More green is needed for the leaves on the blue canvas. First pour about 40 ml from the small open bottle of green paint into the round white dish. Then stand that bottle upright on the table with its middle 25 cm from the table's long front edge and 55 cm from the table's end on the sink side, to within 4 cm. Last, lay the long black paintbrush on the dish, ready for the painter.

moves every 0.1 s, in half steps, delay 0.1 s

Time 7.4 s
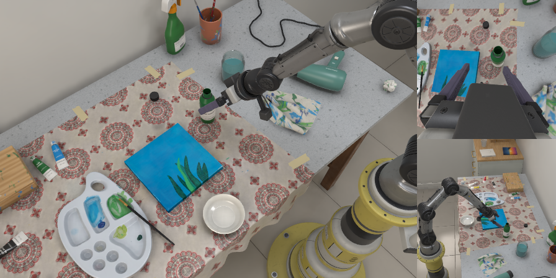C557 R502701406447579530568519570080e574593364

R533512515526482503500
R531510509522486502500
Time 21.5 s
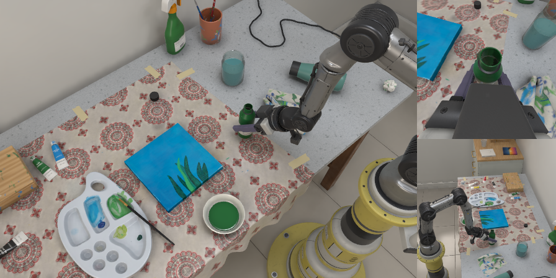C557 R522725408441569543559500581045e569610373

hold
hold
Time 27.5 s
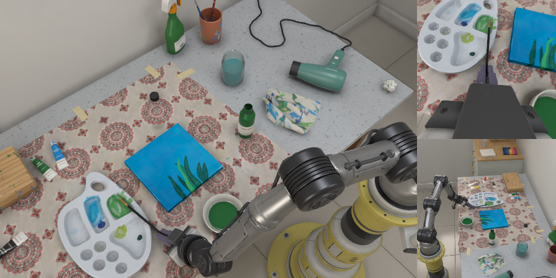C557 R467732325445571544563500577004e538626312

R500476500
R504452500
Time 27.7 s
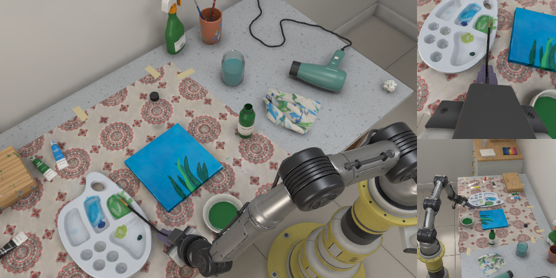C557 R467732325445571545563500577004e538626312

R520434500
R542430500500502500500
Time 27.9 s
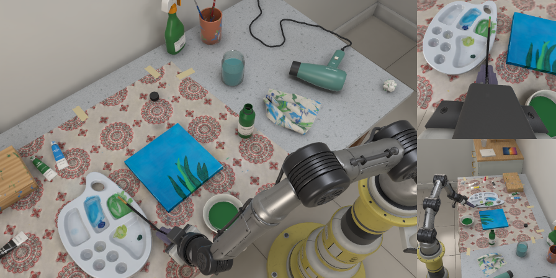C557 R468727325445571544563500578004e540622313

R572452499500504500500
R596480502502506500500
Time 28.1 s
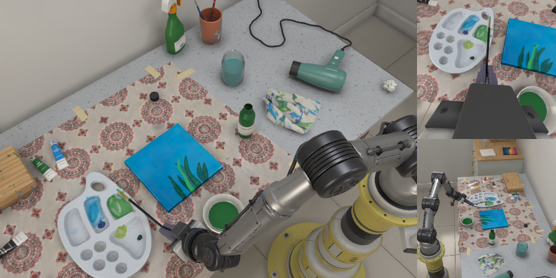C557 R472719325445571544563500577004e545615314

R606494503502508500500
R608498501500508500500
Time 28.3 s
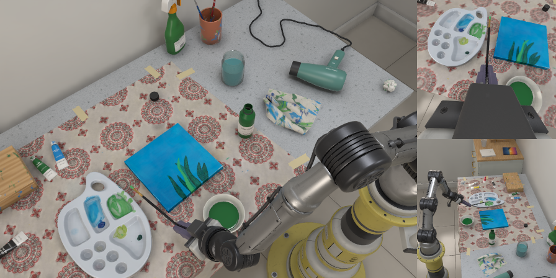C557 R482716325446571546565500576004e551610313

R608500501500508500500
R606502503500506498500
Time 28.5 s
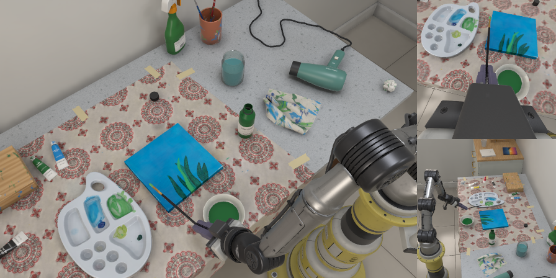C557 R494716325447571547567500574004e556606311

R600508502500506498500
R588516501500506500500
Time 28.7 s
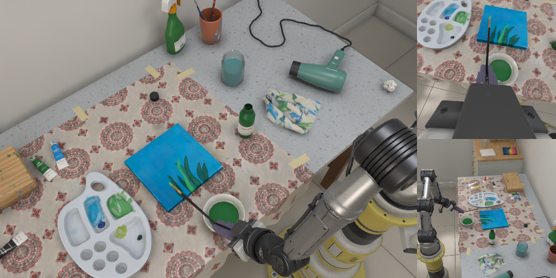C557 R506716325448571548568500573004e561604309

R558528502
R528536501500502498500
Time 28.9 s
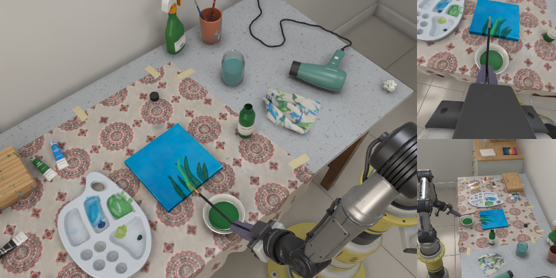C557 R516718325449571549570500571004e565604307

R510534499
R502526500
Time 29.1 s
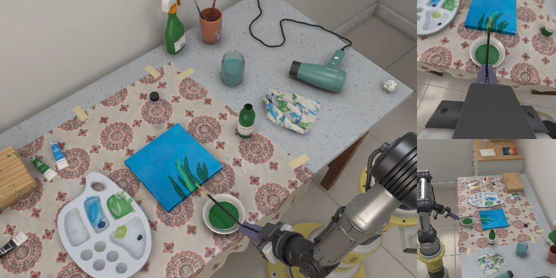C557 R520721325450571550571500571004e565606305

R498518500
R500514500
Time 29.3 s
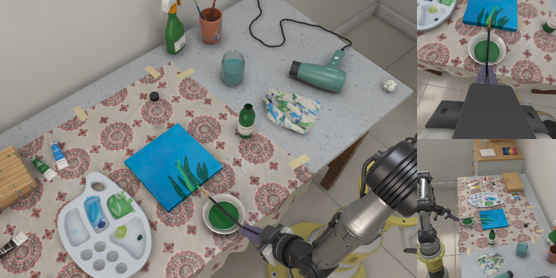C557 R520724325450571550571500571004e563609303

R500510500
hold
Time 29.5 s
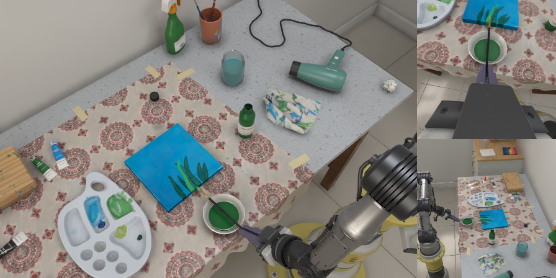C557 R520726325450571550571500571004e563610303

hold
hold
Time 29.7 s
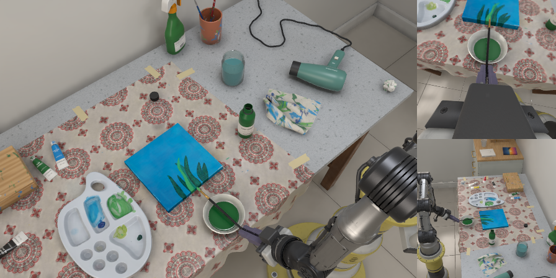C557 R520727325450571550571500571004e562611303

R500498500500500500515
hold
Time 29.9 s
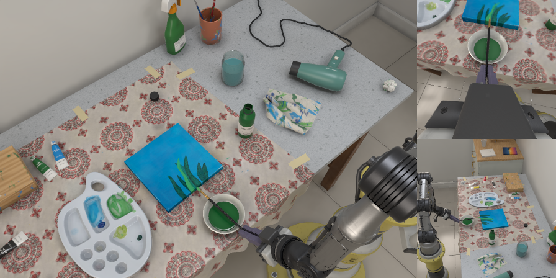C557 R520727325450571550571500571004e562611303

hold
hold
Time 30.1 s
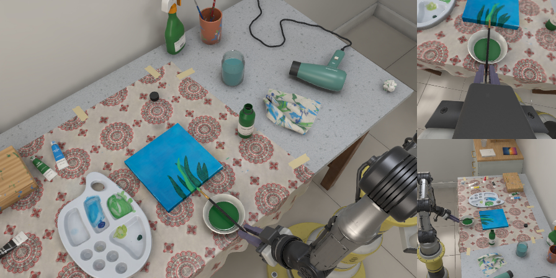C557 R520726325450571550571500571018e562610303

R500490500500500500503
R500468500
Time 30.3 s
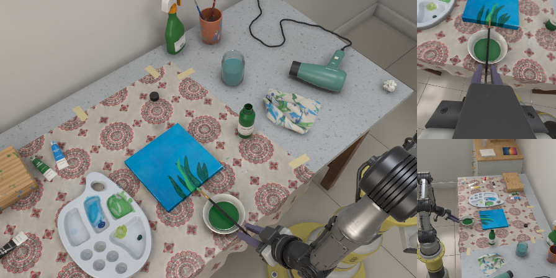C557 R520726325450571550571500571019e562610303

R505444494500500500520
R513426487
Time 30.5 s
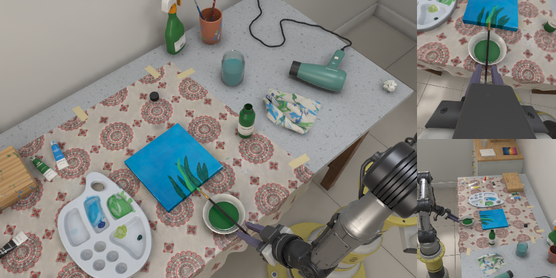C557 R520723325450571550571500571022e564608304

R520416478500500500532
R527416475
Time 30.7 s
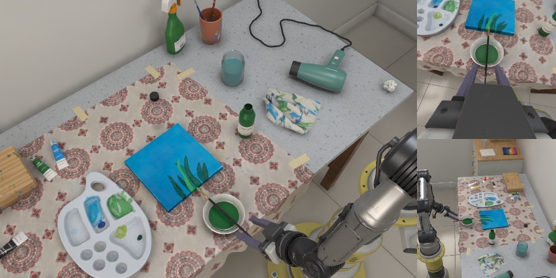C557 R521715324450571550570500571042e569601306

R524428476500502500524
R520446482
